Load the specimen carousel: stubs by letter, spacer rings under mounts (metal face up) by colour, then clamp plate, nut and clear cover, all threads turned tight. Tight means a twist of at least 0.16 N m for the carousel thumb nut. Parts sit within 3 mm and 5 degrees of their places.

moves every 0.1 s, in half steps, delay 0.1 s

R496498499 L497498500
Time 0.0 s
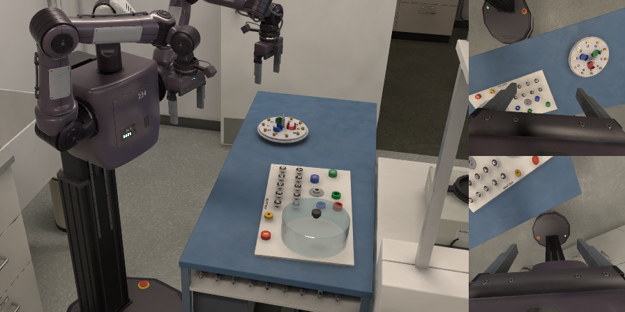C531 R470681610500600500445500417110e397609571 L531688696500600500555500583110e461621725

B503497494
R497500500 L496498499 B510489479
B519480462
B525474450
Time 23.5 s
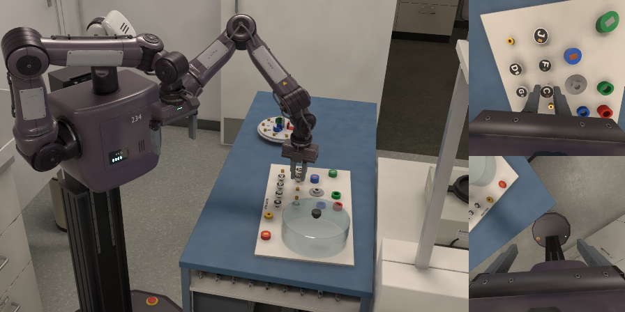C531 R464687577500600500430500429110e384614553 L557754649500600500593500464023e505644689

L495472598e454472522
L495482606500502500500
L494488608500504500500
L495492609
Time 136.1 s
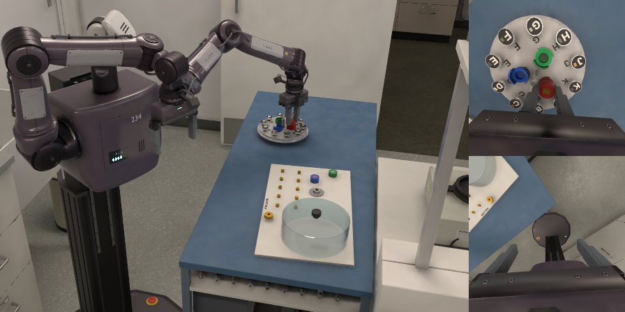C531 R464687577500600500430500429110e384614553 L560755743500600500579500561028e494656709

hold
hold
L497498500500500500511
hold
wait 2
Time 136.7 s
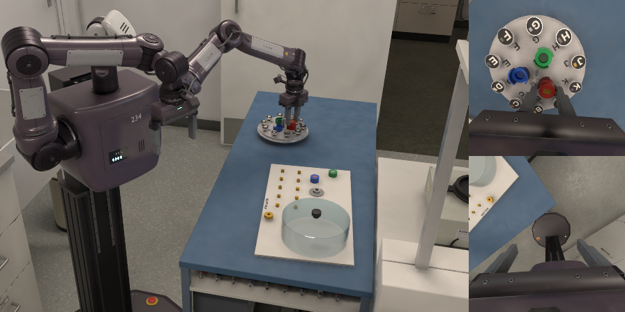C531 R464687577500600500430500429110e384614553 L560755743500600500579500561039e495657709

L496494499
L497478497
L500460492
L507456473500504500500
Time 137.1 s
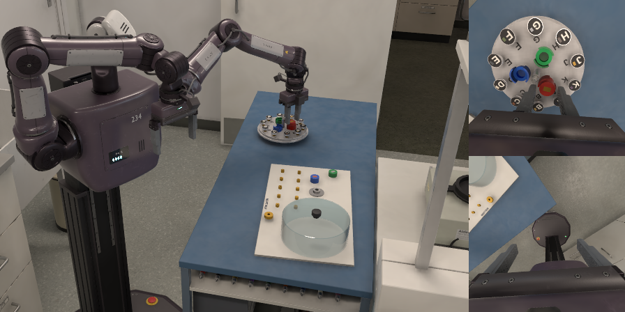C531 R464687577500600500430500429110e384614553 L560750742500600500579500561039e494654708

L516464449500510500500
L527478423500518500500
L533490405500524500500
L536500399500526500500
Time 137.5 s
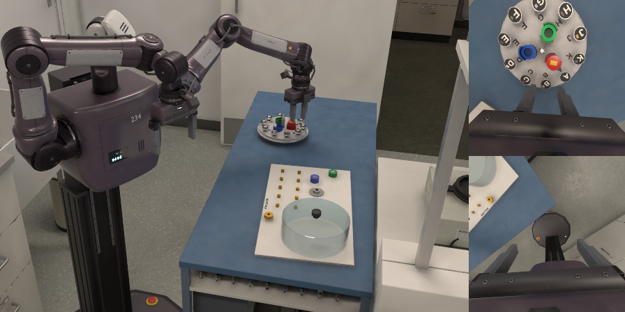C531 R464687577500600500430500429110e384614553 L565746729500600500585500552039e495651706

L535506400500526500500e532498472
L535512400500526500500
L536514399499526499500
L535516400497526500500
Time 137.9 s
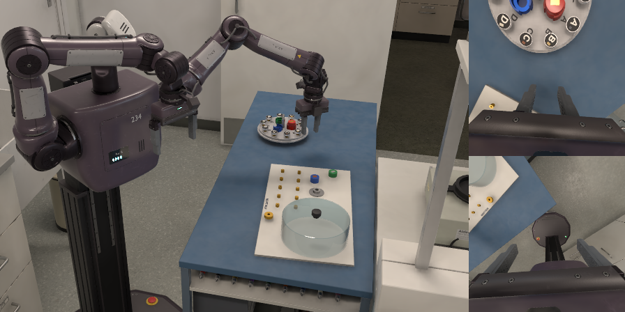C531 R464687577500600500430500429110e384614553 L575748704500600501595500532039e503651699

L535518400499526499500
L535520400500526500500
L535520403500526500500
L534522407499526499500
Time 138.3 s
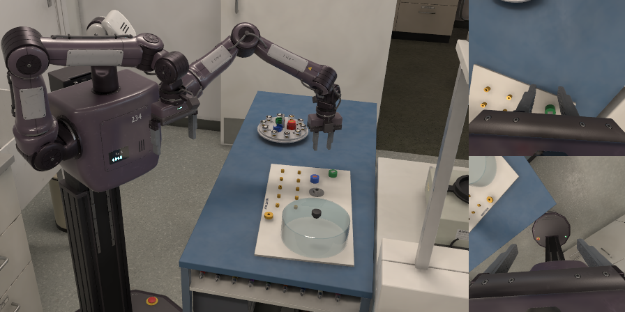C531 R464687577500600500430500429110e384614553 L583752685499600501599500515039e510653692

L531520416499526499500
L521518435499520499500
L513514454499514499500
L505506477
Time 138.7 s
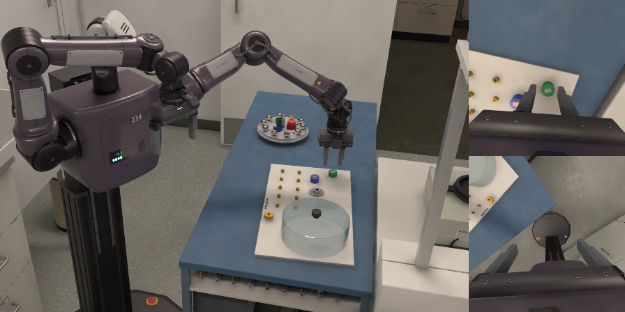C531 R464687577500600500430500429110e384614553 L589757668500600500600500498039e518656681

L498498493
hold
hold
hold
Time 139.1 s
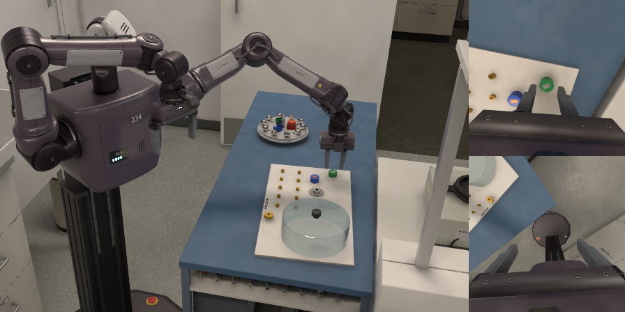C531 R464687577500600500430500429110e384614553 L590758666500600500600500496039e519657679

hold
L499496501
hold
L496496501
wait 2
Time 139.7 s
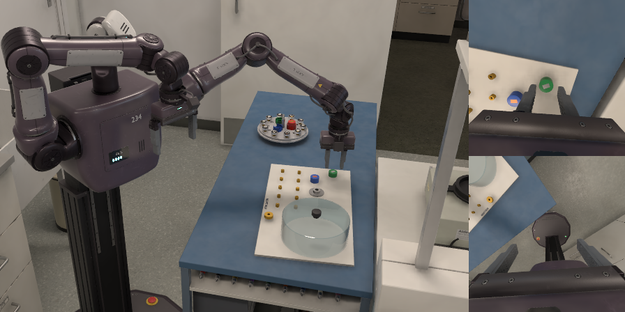C531 R464687577500600500430500429110e384614553 L590758666500600500600500496039e519657679

hold
L497504500
L496512499
L494516500
L494518500
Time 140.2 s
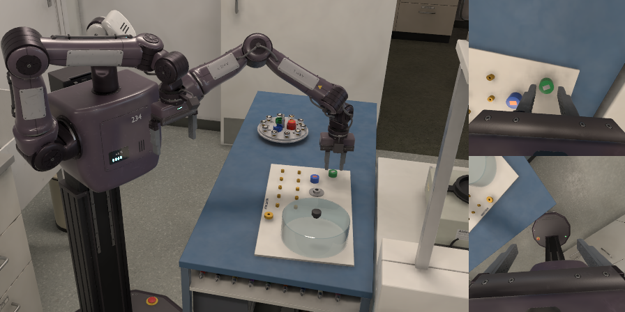C531 R464687577500600500430500429110e384614553 L590760666500600500600500496039e520658679

L497516500
L497514500
hold
hold
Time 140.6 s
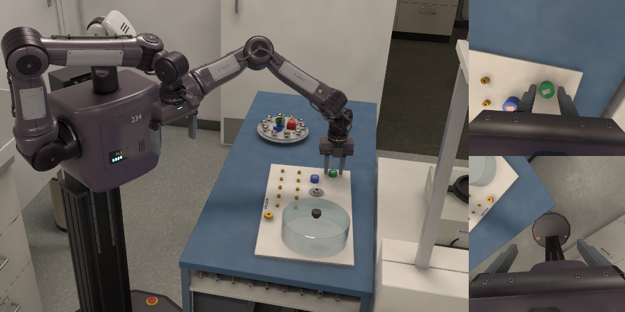C531 R464687577500600500430500429110e384614553 L590764666500600500600500496039e520659679

L494496500500500500461
L496498501
L497498500
hold
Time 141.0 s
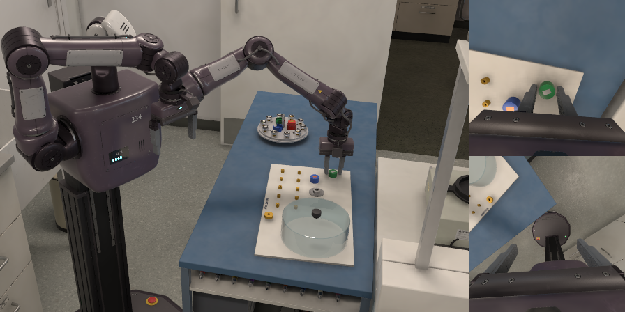C531 R464687577500600500430500429110e384614553 L590764666500600500600500496029e520660679

hold
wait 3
L494476503
L492456511
L482442530e478468515
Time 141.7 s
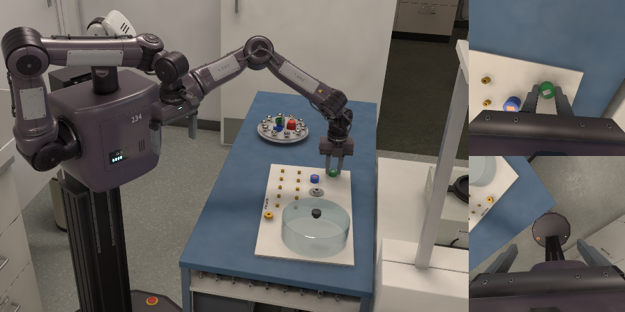C531 R464687577500600500430500429110e384614553 L590761667500600500600500496028e519657680

L473438551
L463442570
L458452581
L456458586
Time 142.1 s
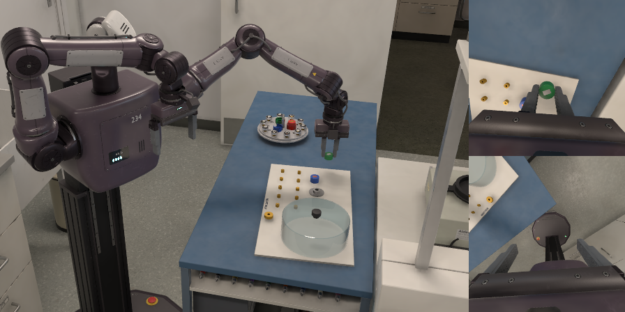C531 R464687577500600500430500429110e384614553 L585750677500600500600500496028e512651687

L458462587
L455468587
L455472587
L455476590e465478516
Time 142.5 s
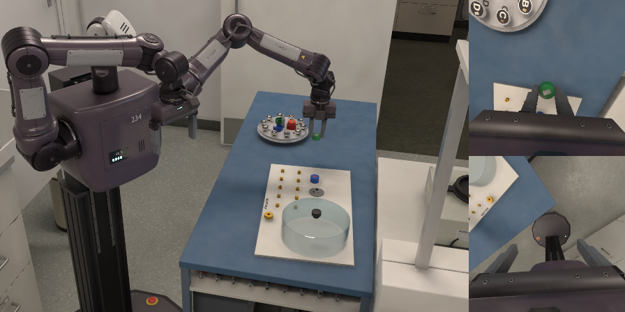C531 R464687577500600500430500429110e384614553 L574741699500600500600500496028e499645697

L455478590
L455480590
L454484591
L455488593
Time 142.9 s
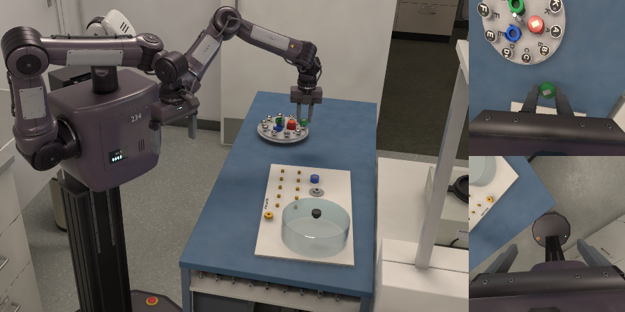C531 R464687577500600500430500429110e385614553 L566737716500600500600500496028e493642700

L455492593
L454498591
L455504590
L461516581
